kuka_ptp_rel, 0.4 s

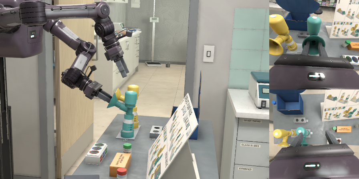R joints 99 40 -94 92 -74 -12 -44, 608 -168 1185, 44 4 -90, 10 -100 0, 80. L joints 55 6 -107 87 49 -79 -122, 529 -89 1037, 88 1 -47, 1 -100 0, 30. Torso joints 890. Base. Camera 921 -1736 1471, -16 96 -22, 98 18 3

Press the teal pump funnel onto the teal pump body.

R: PTP_REL {A1 0.36, A2 0.85, A3 0.30, A4 2.03, A5 -0.56, A6 -0.37, A7 1.14}
L: PTP_REL {A1 9.56, A2 -6.12, A3 -19.87, A4 0.32, A5 13.36, A6 -8.97, A7 5.63}
L: GRIP(30.4)
SET_base({forward 1.4, left -0.1, turn_left 0.05})
